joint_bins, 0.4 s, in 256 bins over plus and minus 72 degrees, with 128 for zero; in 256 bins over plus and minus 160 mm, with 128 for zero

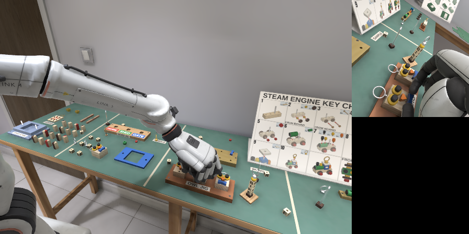R joints 44 -2 121 -62 50 76, 372 -437 48, 7 -9 -99, -17 -98 7, 11, tips 25 43 154, 26 86 157, 9 64 89, -14 61 79, -31 60 72. Torso joints 364. Camera -124 -455 530, 87 19 -45, 23 -97 2

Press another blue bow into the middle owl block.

128 129 129 127 126 131 0 128 128 128 128 128 128 128 128 128 128 128 128 128 128 128 128
